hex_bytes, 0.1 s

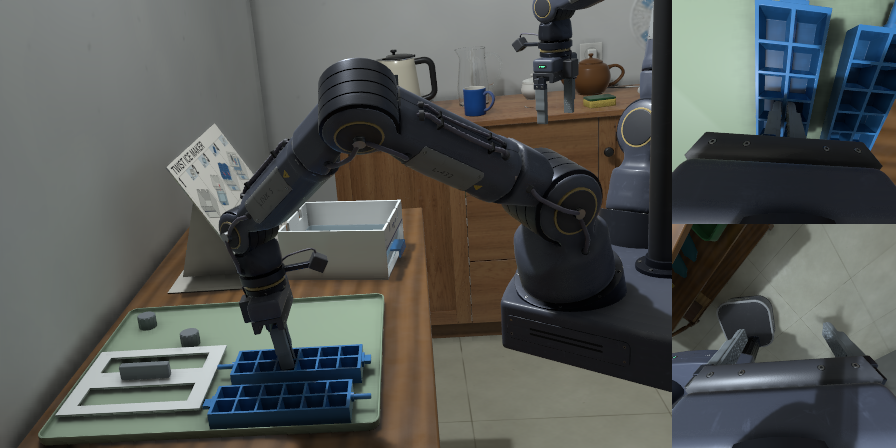R 438 357 1706, 0 100 0, 66 0 75, 110. L -135 581 1121, 14 99 -2, -7 -1 -100, 7. Base. Camera 612, -3 31 95, 100 10 0

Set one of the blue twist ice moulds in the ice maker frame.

8008008008008008000008057FE7DF800800800FFF800800800
